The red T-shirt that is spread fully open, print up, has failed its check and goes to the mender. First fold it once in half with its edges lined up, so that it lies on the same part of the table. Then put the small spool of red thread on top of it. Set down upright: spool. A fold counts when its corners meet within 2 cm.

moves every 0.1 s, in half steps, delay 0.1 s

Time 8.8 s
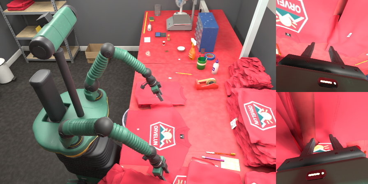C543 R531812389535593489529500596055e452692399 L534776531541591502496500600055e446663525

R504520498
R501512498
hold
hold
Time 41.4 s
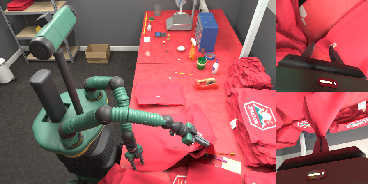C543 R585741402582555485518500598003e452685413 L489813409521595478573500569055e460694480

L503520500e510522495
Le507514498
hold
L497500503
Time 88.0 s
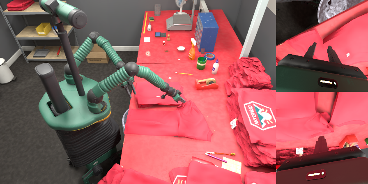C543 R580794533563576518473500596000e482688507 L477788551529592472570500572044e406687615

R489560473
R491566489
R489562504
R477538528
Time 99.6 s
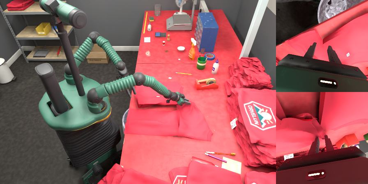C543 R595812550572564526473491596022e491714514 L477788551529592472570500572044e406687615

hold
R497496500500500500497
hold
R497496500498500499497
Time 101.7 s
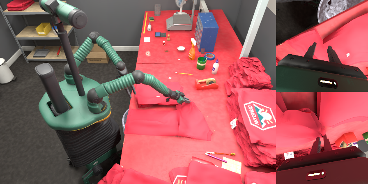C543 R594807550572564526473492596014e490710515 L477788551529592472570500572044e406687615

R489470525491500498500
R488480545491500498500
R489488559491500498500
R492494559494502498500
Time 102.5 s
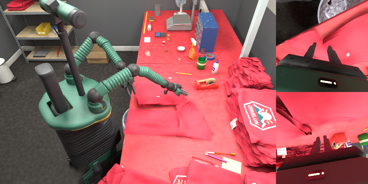C543 R591802567574564521472500596014e482709533 L477788551529592472570500572044e406687615

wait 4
R498494499
hold
hold
hold
R499496483500500500486
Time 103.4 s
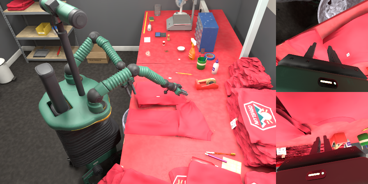C543 R592802567574564521473500596014e482710534 L477788551529592472570500572044e406687615

R501498467
R504498459
R503498456
R506498455
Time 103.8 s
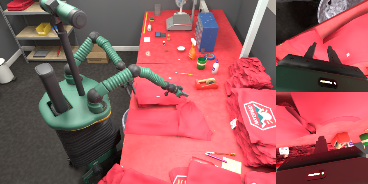C543 R592803560574564521473500596000e484708530 L477788551529592472570500572044e406687615

R509500458
R512514473
R515528492500500497500
R520532507501500496500
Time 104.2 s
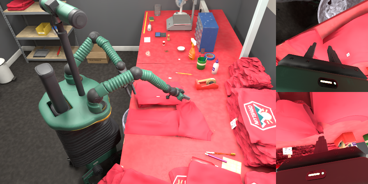C543 R595805553574564521473500596000e487709523 L477788551529592472570500572044e406687615

R524528515501500496500
R524524518501500496500
R523520519
R516498516
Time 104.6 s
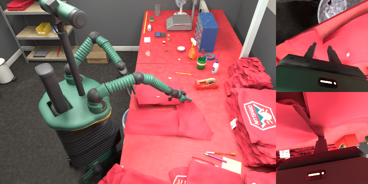C543 R601812556575562521473500596000e489720524 L477788551529592472570500572044e406687615

R505474512
R498456509
R491454508
R480464514
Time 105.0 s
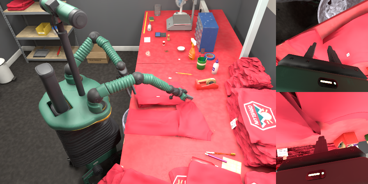C543 R602807558576562522473500596000e489721525 L477788551529592472570500572044e406687615

R469474524499500502500
R464482527499502504500
R461488527
R464490524500500503500
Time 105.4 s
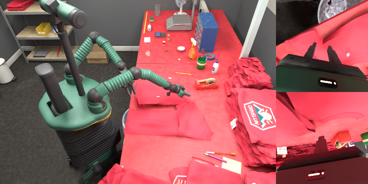C543 R596803563575563521473500596000e485713530 L477788551529592472570500572044e406687615

R469490521499500502500
R481492513499500502500
hold
R497496500
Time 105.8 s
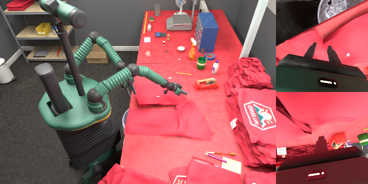C543 R591802567574564521473500596000e482710534 L477788551529592472570500572044e406687615

hold
hold
R502496486
R509498471
R515498458
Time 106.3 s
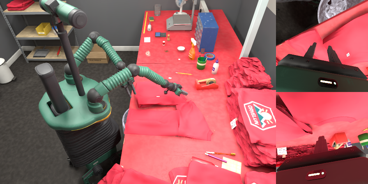C543 R592802565574564521473500596000e482710533 L477788551529592472570500572044e406687615

R516500453501500498500
R516500450
R517502452
R518508457500500497500
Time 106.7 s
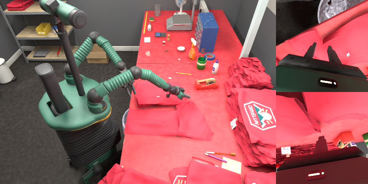C543 R596803555574564521473500596000e486709526 L477788551529592472570500572044e406687615

R517518465501500496500
R513530475
R509536486
R504528511500500497500
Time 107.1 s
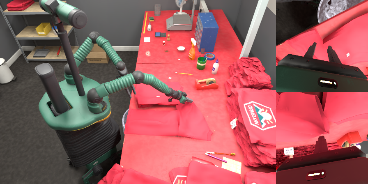C543 R600809548575562521473500596000e490714519 L477788551529592472570500572044e406687615

R499516533
R494508547
R490502549
R489486541
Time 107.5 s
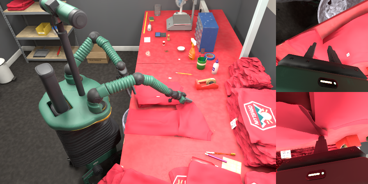C543 R600813555576562521473500596000e490721524 L477788551529592472570500572044e406687615

R490474531500500500500
R492458519
R488452511
R479458516499500502500
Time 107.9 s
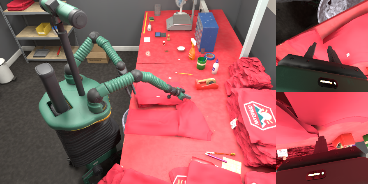C543 R599808561576561521473500596000e487719529 L477788551529592472570500572044e406687615

R468472525499500504500
R464480527499500504500
R469486521499500504500
R481490513
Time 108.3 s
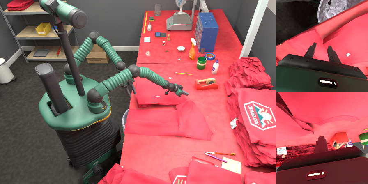C543 R593802566574563521473500596000e483711533 L477788551529592472570500572044e406687615

hold
hold
hold
R508500488
R517502477
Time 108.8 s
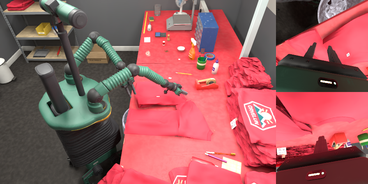C543 R591802567574564521473500596000e482710534 L477788551529592472570500572044e406687615

R521502468500500497500
R521504468
R522512471503500497500
R519518477503500497500
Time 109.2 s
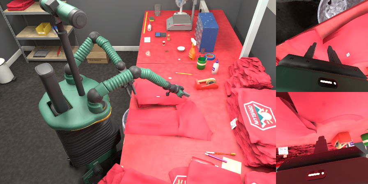C543 R596804561574564521473500596000e485712529 L477788551529592472570500572044e406687615

R516526484501500496500
R508532488
R499530483
R495522478
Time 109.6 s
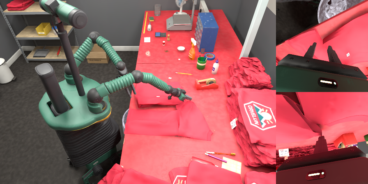C543 R600810557576562521473500596000e488719526 L477788551529592472570500572044e406687615

R492502478
R492480485
R494462492
R493458499
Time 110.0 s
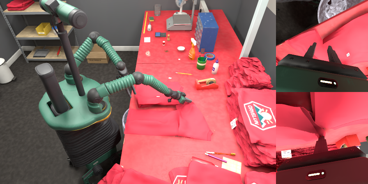C543 R599811553576562521473500596000e489718523 L477788551529592472570500572044e406687615

R491460511
R483468523
R480478530499500502500
R479486534
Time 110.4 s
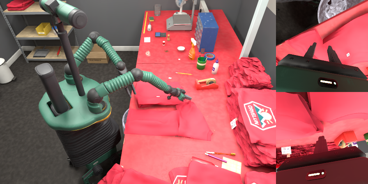C543 R597804555576562521473500596000e487712525 L477788551529592472570500572044e406687615

R479490537500500503500
R479492537499500504500
R480492536
R481490531
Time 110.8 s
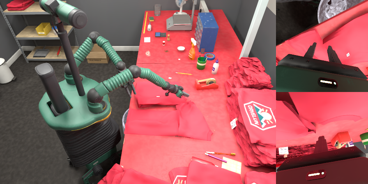C543 R594803562574563521473500596000e484710530 L477788551529592472570500572044e406687615

R487492518
hold
hold
hold
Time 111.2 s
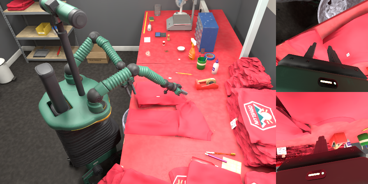C543 R591802567574564521473500596000e482710534 L477788551529592472570500572044e406687615

R508498488
R518500476
R526500467
R527500465
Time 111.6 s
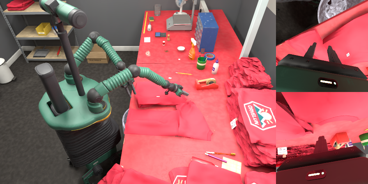C543 R594803564574564521473500596000e483711532 L477788551529592472570500572044e406687615

R527504465501500498500
R526508467
R521518476501500496500
R516530484
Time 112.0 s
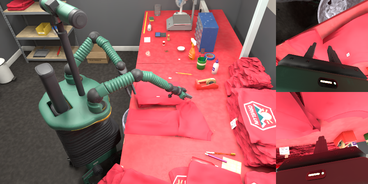C543 R600805556575563521473500596000e488714525 L477788551529592472570500572044e406687615

R514536493501500496500
R514534499
R522526505501500496500
R528512508
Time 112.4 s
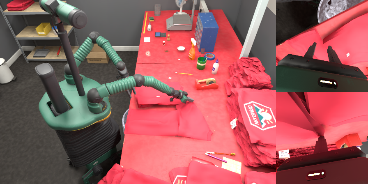C543 R604813555576562521473500596000e490724523 L477788551529592472570500572044e406687615

R518486507
R505462504
R495450506500500500500
R489452509500500503500
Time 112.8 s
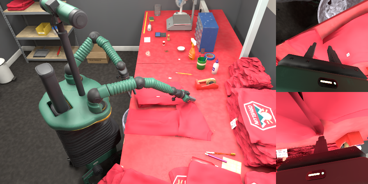C543 R608810557577561521473500596000e491729522 L477788551529592472570500572044e406687615

R479464516499500504500
R466476521
R459484523499500502500
R457488524499500502500
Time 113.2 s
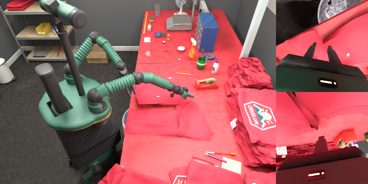C543 R603804560575562521473500596000e489720525 L477788551529592472570500572044e406687615

R457490524
R458490522500500503500
R462490520500500503500
R467492517
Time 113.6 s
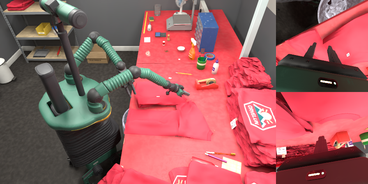C543 R595803565574563521473499596000e484712531 L477788551529592472570500572044e406687615

R478494510499500502500
hold
hold
hold
R488492498499498502500 L496496515498496499521
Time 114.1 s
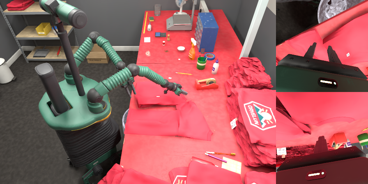C543 R591802567574564521473500596000e482710534 L477788551529592472570500572044e406687615

R479488498497498503500 L494496532498490499500
R464482496496496505500 L493496552500482500500
R451478496496492507500 L491496566500476500500e470486517
R441474492495490509500 L490494583500470500500e462482520
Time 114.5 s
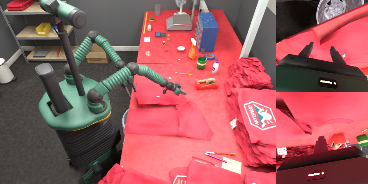C543 R588801566572566521471501596000e481705533 L477788557531591474564500576065e403685617

R432470490494488510500 L490494596500466500500e457480516
R430468490492488512500 L489496603502462501500e458480512
R428468489492488512500 L488496605502462501500
R428470489494488513500 L489496603500464500500
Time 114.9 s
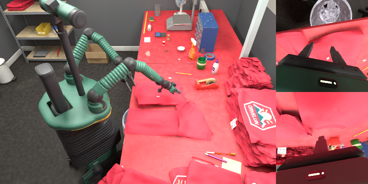C543 R575795564566572524464502593000e477692528 L475787576536591482544500590065e394680620

R428470489494488513500 L489496603500464500500
R428470489493488515500 L488494605502462501500
R428470489491488514500 L489494606502462501500
R428470489492488512500 L489496603500462500500
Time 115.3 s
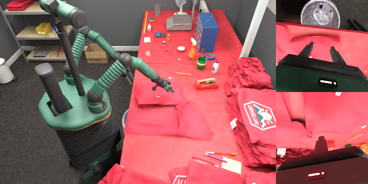C543 R560790562557578526456503590000e471680522 L473787598539592492519500598065e386677621

R428470489494488513500 L488496605500462500500e481500510
R429470488494488513500 L486494606502462501500e483502511
R429470488494490513500 L486494603502462501500e488504511
R429470488492488512500 L487496602503462500500
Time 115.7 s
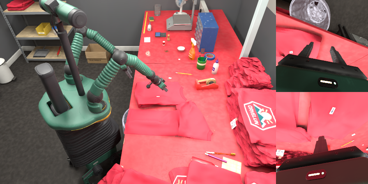C543 R545784560548584526448503585000e464671515 L471786620539592503491501600065e381676623

R428468489492488512500 L489496603501464498500
R428468489494488513500e468472463 L488494605500464500500
R428470489493488515500e470476464 L486494603502462501500
R429470488493488515500 L486494601502462501500
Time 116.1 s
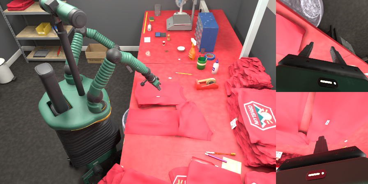C543 R531778558539588526441503581000e456664509 L468786642537592513465501594065e380678625

R432470487494488513500 L488494597503464500500
R439474488494490510500 L487496586503468500500
R448478490495492509500 L489496572502474501500
R461482493496494507500 L492494553500480500500e504518514
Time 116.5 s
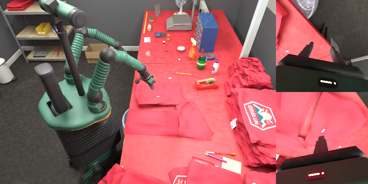C543 R517772555530592524435501576000e448659503 L466786662532592523442500581065e381680628

R474488494498496506500 L494496535501486498500e501514511
R487492497499498504500 L496496517e503506505
L499496504
R498498499
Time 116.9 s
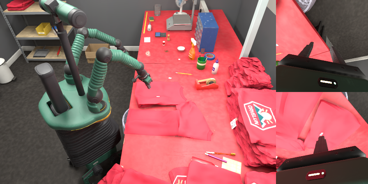C543 R511770554526594523432500574000e444657502 L464785671529592526434500575065e381683630

hold
hold
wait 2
R500498497 L501496496
hold
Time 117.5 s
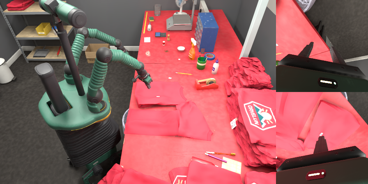C543 R511770554525594523432500573000e444657502 L465785671529592526434500575065e381683630

hold
hold
hold
B500506496
B500515488
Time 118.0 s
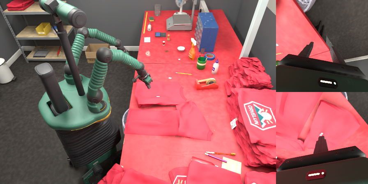C543 R511770554525594523432500573000e445657502 L465785671529592526434500575065e381683630

B501526479
B502536472
B502546465
R494494508 B503553459
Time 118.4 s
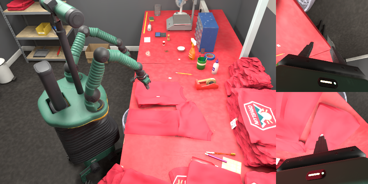C543 R508771554526594522437499577000e437657507 L468785673531592525438499579065e381683638

B504559454
B504563450
B504565448
B505565447
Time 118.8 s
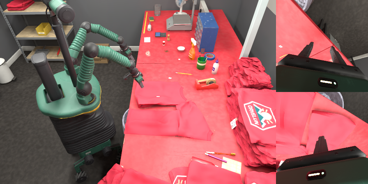C543 R496770558529594518448500585000e420657520 L473785681534592520449500586065e383683658

B505565448
B504562451
L500498500 B503558455
B503551460
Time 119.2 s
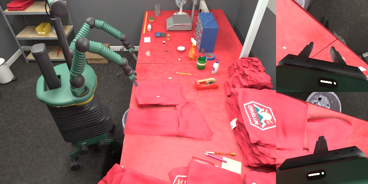C543 R485770563532594513462500592000e404657537 L482785688537592514464500593065e389683678

B503543466
B502534473
B501524480
B500513489
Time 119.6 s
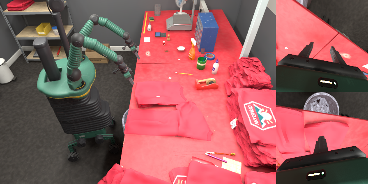C543 R478770568533594509472500596000e395657550 L488786693538592510474500596065e395683692

B500506497
B502505499
B504511497
B505518496
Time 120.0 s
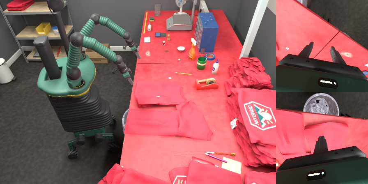C543 R477770568533594509474500597000e393657553 L489785693538592510476500597065e396683695

B507525495
B510530493
B512536491
B513540490
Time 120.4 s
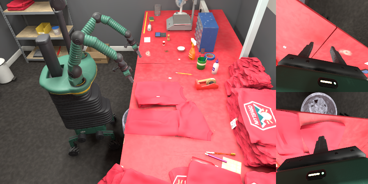C543 R477770576533594509475500597000e394657563 L492785701538592509477500597065e399683705

B515545489
B517550487
B518555486
B519558486
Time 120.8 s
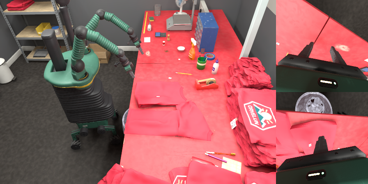C543 R480770592534594508479500598000e395657582 L499785716539592508481500598065e406683724

B521561485
B522564484
B522566484
B522567483
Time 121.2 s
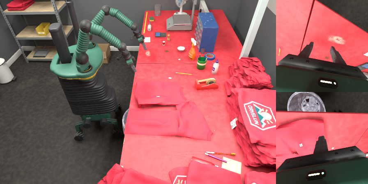C543 R483770614534594506483500599000e399657607 L508785737539592506485500599065e415683749

B523568483
B523569483
B523568483
B522567483
